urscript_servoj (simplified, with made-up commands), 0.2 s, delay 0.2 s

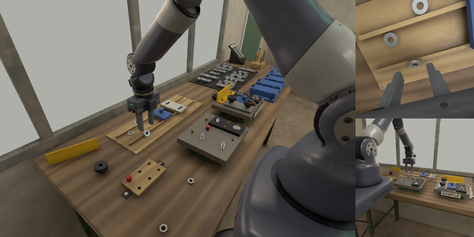R joints 4 56 78 0 46 -3, 566 -36 53, 0 0 -100, -2 -100 0, 41. Torso joints 535. Base. Camera 157 352 438, 48 -69 -54, -81 -58 2
servoj([0.0736, 0.9785, 1.3616, 0.0069, 0.7997, -0.0610])
rq_move(159)
set_torso([0.535])
set_base([0.000, 0.000, 0.0000])

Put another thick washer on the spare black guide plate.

servoj([0.0725, 1.0465, 1.2585, 0.0060, 0.8357, -0.0592])
rq_move(222)
